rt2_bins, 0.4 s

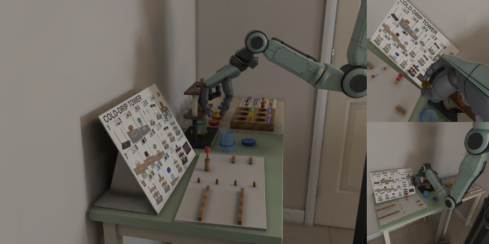R 538 -199 188, 0 0 -100, 90 -44 0, 21, tips 20 35 148, 31 76 150, 8 75 150, -14 52 67. Base. Camera 1053 879 529, -33 -89 -30, -94 35 -1

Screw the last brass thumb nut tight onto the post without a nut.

0 131 87 155 127 128 185 242 128 128 128 128 128 128 128 128 128 128 128 128 128 128 128
